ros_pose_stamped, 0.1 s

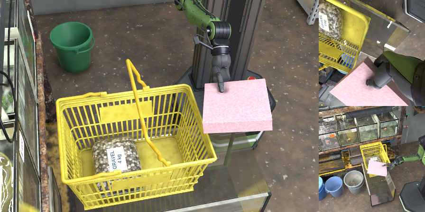R 467 -249 805, 99 -16 0, 2 9 -100, 20, tips 16 27 125, 21 62 125, 4 63 125, -13 65 122. Camera 1329 -681 1799, -64 16 -75, 21 98 3
pose: {position: {x: 0.4674, y: -0.2495, z: 0.8048}, orientation: {x: -0.432, y: 0.559, z: -0.517, w: 0.484}}
gripper: {position: 0.0203}
thumb: {thumb_x: 0.0157, thumb_y: 0.0270, thumb_z: 0.1246}
index: {index_x: 0.0206, index_y: 0.0618, index_z: 0.1251}
middle: {middle_x: 0.0039, middle_y: 0.0628, middle_z: 0.1249}
ring: {ring_x: -0.0128, ring_y: 0.0653, ring_z: 0.1215}

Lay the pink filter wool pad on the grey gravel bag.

pose: {position: {x: 0.4609, y: -0.2727, z: 0.8095}, orientation: {x: -0.405, y: 0.593, z: -0.519, w: 0.464}}
gripper: {position: 0.0058}
thumb: {thumb_x: 0.0167, thumb_y: 0.0467, thumb_z: 0.1186}
index: {index_x: 0.0203, index_y: 0.0520, index_z: 0.1221}
middle: {middle_x: 0.0040, middle_y: 0.0594, middle_z: 0.1237}
ring: {ring_x: -0.0123, ring_y: 0.0627, ring_z: 0.1212}
